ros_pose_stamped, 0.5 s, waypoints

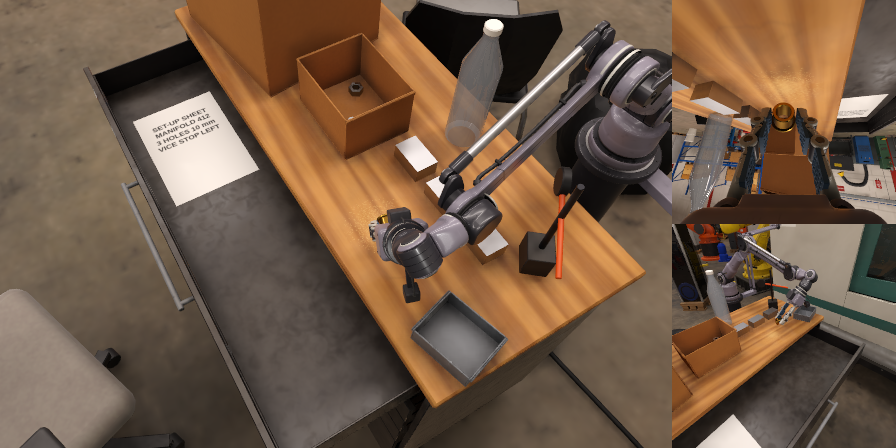R 542 -33 958, -24 -61 -75, 95 -32 -4, 33. Camera 858 364 1780, -24 -46 -85, -88 47 0
pose: {position: {x: 0.5425, y: -0.0332, z: 0.9575}, orientation: {x: 0.757, y: 0.551, z: -0.295, w: 0.190}}
gripper: {position: 0.0331}

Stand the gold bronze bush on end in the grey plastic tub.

pose: {position: {x: 0.5389, y: 0.0345, z: 0.9768}, orientation: {x: 0.734, y: 0.661, z: -0.152, w: -0.032}}
gripper: {position: 0.0302}
